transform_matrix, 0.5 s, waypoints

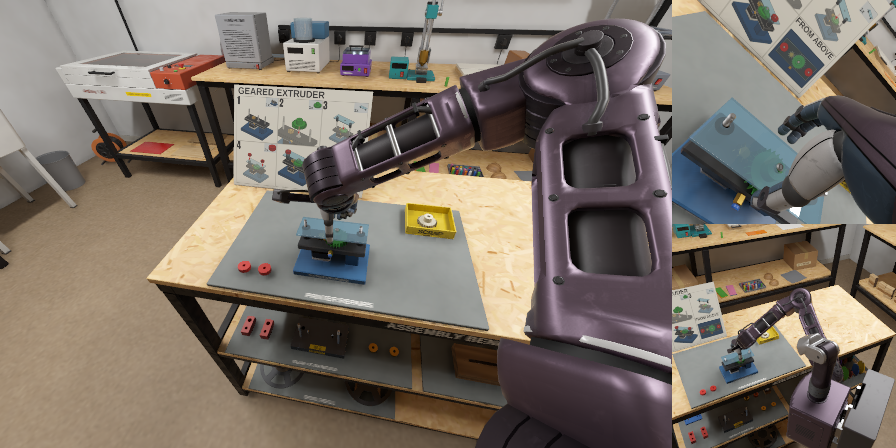R 505 -194 121, 0 0 -100, 84 -54 0, 60, tips 13 2 105, 20 75 106, 5 74 106, -8 34 54, -18 33 50. Base. Head -24 42. Camera 128 -36 491, 68 -30 -67, -40 -92 0
matrix: 0.545 0.839 -0.004 0.505 0.839 -0.545 0.002 -0.194 -0.001 -0.004 -1.000 0.121; gripper: 0.060; thumb: 0.013 0.002 0.105; index: 0.020 0.075 0.106; middle: 0.005 0.074 0.106; ring: -0.008 0.034 0.054; little: -0.018 0.033 0.050
base: 0.000 0.000 0.000
head: -0.413 0.729

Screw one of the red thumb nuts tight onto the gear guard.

matrix: 0.493 0.870 -0.006 0.515 0.870 -0.493 -0.003 -0.146 -0.006 -0.004 -1.000 0.170; gripper: 0.044; thumb: 0.013 0.013 0.104; index: 0.020 0.067 0.105; middle: 0.005 0.066 0.105; little: -0.018 0.033 0.049
head: -0.411 0.730
